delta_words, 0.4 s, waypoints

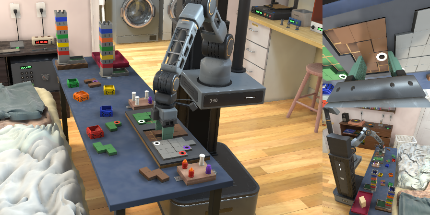R 32 674 1255, -1 100 0, 35 0 -94, 55. Base. Camera 707, 1 42 91, 100 -3 0

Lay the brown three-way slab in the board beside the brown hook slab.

R down 2 open 15 B500500500
